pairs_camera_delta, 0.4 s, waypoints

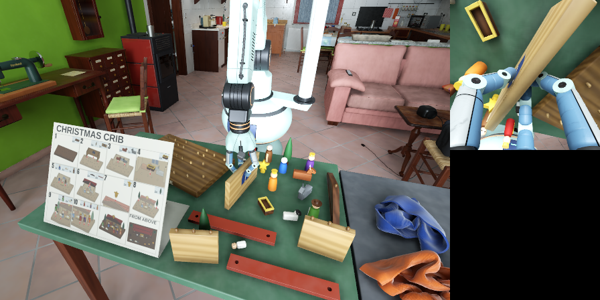R 53 68 753, 6 86 51, -85 -23 48, 10, tips 0 -21 147, 5 6 145, -9 6 144. Base. Camera 559, 0 -84 -54

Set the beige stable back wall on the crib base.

position x=-33 y=-75 z=+5 rotation rx=+0.1 ry=-14.2 rz=-8.0 grip=-10 thumb thumb_x=+0 thumb_y=+14 thumb_z=-6 index index_x=-2 index_y=-12 index_z=-4 middle middle_x=+0 middle_y=-8 middle_z=-2 | base forward=+0 left=+0 turn_left=+0.0
